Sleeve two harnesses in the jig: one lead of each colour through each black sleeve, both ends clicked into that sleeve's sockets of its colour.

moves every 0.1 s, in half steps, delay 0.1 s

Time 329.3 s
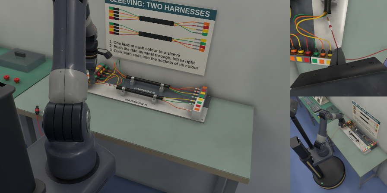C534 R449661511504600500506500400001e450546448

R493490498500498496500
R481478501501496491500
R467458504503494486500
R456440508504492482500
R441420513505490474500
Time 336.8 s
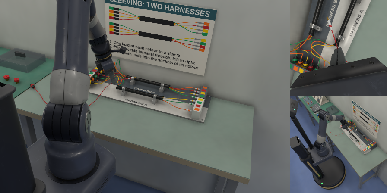C534 R470658510526596509529501404001e455542442

R408510504493528526500
R427512497494522524500
R447512496497516520500
R468510495497510516500
R485506495500506511500
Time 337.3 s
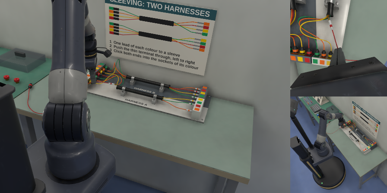C534 R450661512508600500508500400001e450546448

R496504495
hold
hold
hold
hold
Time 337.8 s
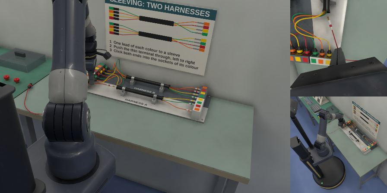C534 R449662511505600500506500400001e450546448

hold
hold
R503498497
hold
hold
